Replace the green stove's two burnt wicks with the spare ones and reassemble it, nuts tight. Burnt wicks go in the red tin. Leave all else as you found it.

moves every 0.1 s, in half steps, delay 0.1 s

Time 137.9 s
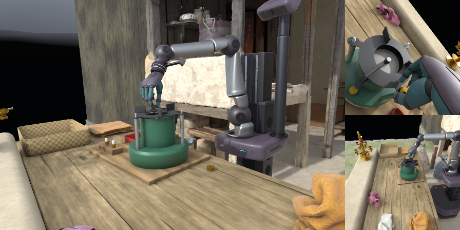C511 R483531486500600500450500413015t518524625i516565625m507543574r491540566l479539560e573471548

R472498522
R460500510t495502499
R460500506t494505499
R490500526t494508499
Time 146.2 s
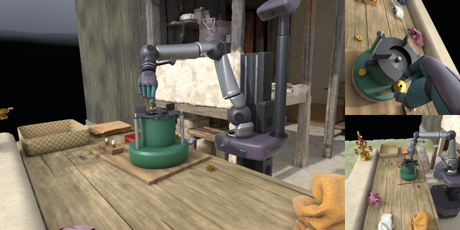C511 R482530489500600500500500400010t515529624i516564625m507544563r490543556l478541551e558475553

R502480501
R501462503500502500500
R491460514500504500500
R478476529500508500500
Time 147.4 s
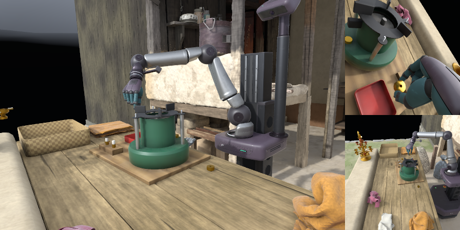C511 R459542515501600500479500402010t515529624i516564625m507545563r490543556l478541551e547481560

R432574579501518503500
R433576577500518500500
R435578573500518500500e448544535
R437582574500518500500
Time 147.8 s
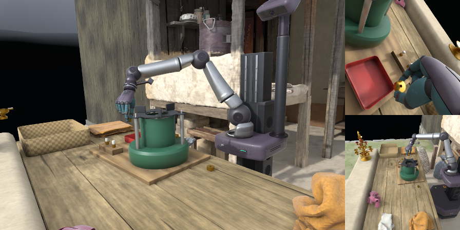C511 R446556528501600500468500405010t515529624i516564625m507545563r490543556l478541551e538487566

R441586570499518502500
R446586563499516502500
R461578546501512503500
R476566528t503511497
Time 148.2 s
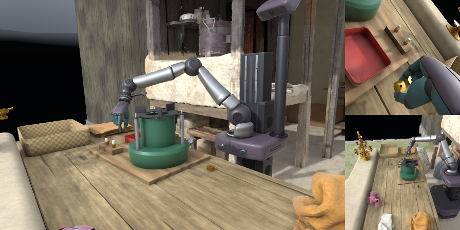C511 R437571540500600499459500409010t515529624i516564625m507545563r490543556l478541551e529496571

R490552513
R497542505
R502526501
hold
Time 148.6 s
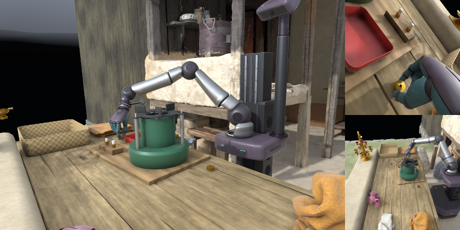C511 R435579542500600500458500409010t516529624i516564625m507545563r490543556l478541551e527499573

R503500499
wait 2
Rt500511497
hold
R504496497
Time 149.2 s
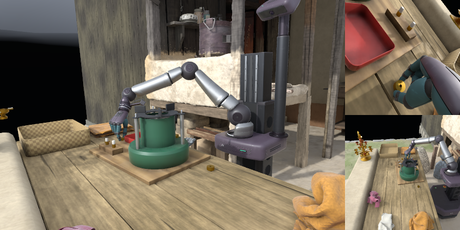C511 R435580541500600500458500409010t516529624i516564625m507545563r490543556l478541551e527499573

hold
hold
hold
hold
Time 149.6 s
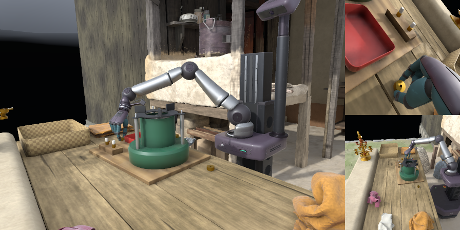C511 R435579541500600500458500409010t516529624i516564625m507545563r490543556l478541551e527499572

Rt500506499i500494499
R502496501t501500500i500499500
Rt500498500i500502500
R503494499t500496500i500504500
R510478493500502500500t499490500i500511500m500499503r500499502l500499501
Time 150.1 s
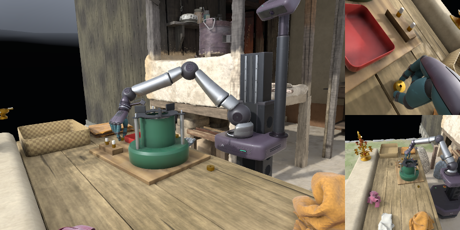C511 R435579541500600500458500409013t516527624i515566626m507545563r490543556l478541551e527499572

R518458484498504499500t499483500i500517500m500499506r500497503l501498505
R535436468497506501500t500486500r500498506
R552422456496508503500t500492500m499500506r500499504
R565416442496510505500m499500506l500500502
